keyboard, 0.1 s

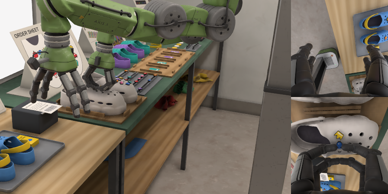R -157 541 1455, -15 98 -9, 94 11 -33, 8, tips 18 -11 129, 18 12 129, -18 6 128, -18 -6 128. L -200 399 970, 0 100 1, -83 0 56, 126, tips 18 74 147, 18 -74 147, -18 -74 147, -18 74 147. Base. Camera 626, 2 36 93, 100 -4 0

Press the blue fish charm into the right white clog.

R> r6 x8
